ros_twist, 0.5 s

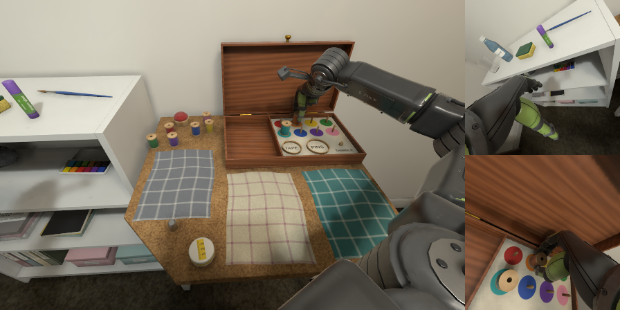R 480 -542 61, 1 0 -100, 79 -61 1, 24, tips 15 27 124, 24 67 125, 6 66 126, -10 43 56, -22 42 51. L 499 250 185, 0 0 -100, -100 0 0, 96, tips 15 12 123, 21 -106 124, 4 -106 125, -13 -107 122, -28 -104 102. Base. Head -31 43. Camera 92 -44 428, 62 -38 -68, -52 -85 0

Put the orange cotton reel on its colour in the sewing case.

right_twist: {linear: {x: 0.000, y: -0.002, z: 0.000}, angular: {x: 0.00, y: 0.00, z: 0.00}}
right_gripper: {position: 0.035}
right_thumb: {thumb_x: 0.000, thumb_y: -0.010, thumb_z: 0.000}
right_index: {index_x: 0.000, index_y: 0.009, index_z: 0.000}
right_middle: {middle_x: 0.000, middle_y: 0.011, middle_z: 0.000}
right_ring: {ring_x: 0.000, ring_y: -0.005, ring_z: 0.006}
right_little: {little_x: -0.001, little_y: 0.000, little_z: 0.006}
left_twist: {linear: {x: 0.000, y: -0.001, z: 0.000}, angular: {x: 0.00, y: 0.00, z: 0.00}}
left_gripper: {position: 0.096}
left_thumb: {thumb_x: 0.000, thumb_y: 0.000, thumb_z: 0.000}
left_index: {index_x: 0.000, index_y: 0.000, index_z: 0.000}
left_middle: {middle_x: 0.000, middle_y: 0.000, middle_z: 0.000}
left_ring: {ring_x: 0.000, ring_y: 0.000, ring_z: 0.000}
left_little: {little_x: 0.000, little_y: 0.000, little_z: 0.000}
cmd_vel: {linear: {x: 0.000, y: 0.000}, angular: {z: 0.000}}
head: {pan: 0.00, tilt: 0.00}
